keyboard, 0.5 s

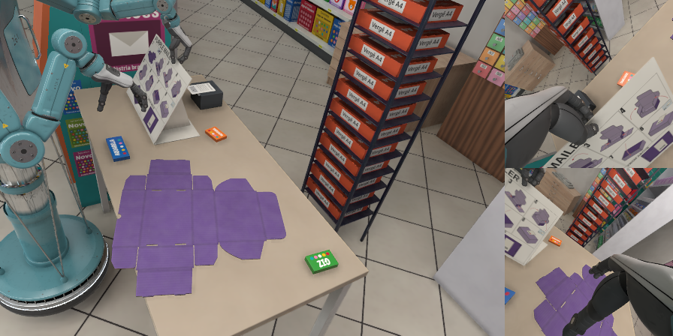R -305 598 929, 0 100 0, 95 0 30, 96, tips 15 -12 123, 21 106 124, 4 106 125. L -218 639 1355, -31 94 -14, -85 -34 -40, 0, tips 16 -40 122, 20 -54 123, 4 -53 125. Base. Camera 897, 8 64 76, 99 -13 0

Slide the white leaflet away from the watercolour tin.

L> a23 r1 w74 thumb -1 -2 0 index 1 4 0 middle 0 3 0
